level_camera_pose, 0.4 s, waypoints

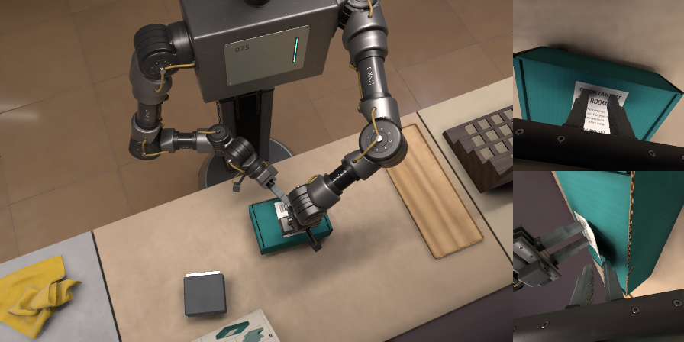R 99 1289 458, 69 41 -60, -13 88 45, 15. L 130 1307 368, -3 99 10, -96 0 -27, 28. Base. Camera 2251, 1 92 40, 100 -1 0
R525822364569541440487588545015 L532827342497599510404500473028 B500500500

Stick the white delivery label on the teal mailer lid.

R516819374569541440487588545008 L533827342497599510404500473028
